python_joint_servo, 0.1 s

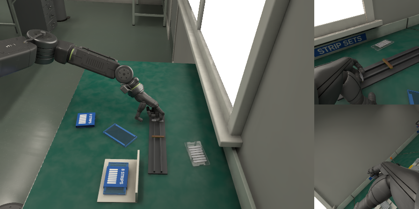R joints 45 42 -32 120 82 -37 74, 486 -30 322, -15 98 -10, 98 16 8, 81, tips 13 -10 103, 18 89 104, 3 90 105, -11 90 102, -24 88 86. L joints 102 132 -116 81 117 -34 -6, 180 711 16, 38 -26 -89, -57 -82 -1, 32, tips 13 -9 92, 13 -70 92, 5 -36 62, -8 -34 56, -18 -32 50. Torso joints 651. Base. Camera 740 303 630, -63 49 -61, 58 81 5
right.servo_j([0.791, 0.741, -0.553, 2.101, 1.436, -0.647, 1.286])
right.gripper.move(0.081)
right.move_thumb(0.013, -0.010, 0.103)
right.move_index(0.018, 0.089, 0.104)
right.move_middle(0.003, 0.090, 0.105)
right.move_ring(-0.011, 0.090, 0.102)
right.move_little(-0.024, 0.088, 0.086)
left.servo_j([1.777, 2.311, -2.023, 1.412, 2.036, -0.591, -0.097])
left.gripper.move(0.032)
left.move_thumb(0.013, -0.009, 0.092)
left.move_index(0.013, -0.070, 0.092)
left.move_middle(0.005, -0.036, 0.062)
left.move_ring(-0.008, -0.034, 0.056)
left.move_little(-0.018, -0.032, 0.050)
torso.move(0.651)
base.move(0.000, 0.000, 0.000)

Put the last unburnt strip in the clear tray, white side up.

left.servo_j([1.779, 2.311, -2.001, 1.388, 2.046, -0.622, -0.114])
left.gripper.move(0.031)
left.move_thumb(0.012, -0.010, 0.091)
left.move_little(-0.018, -0.032, 0.049)
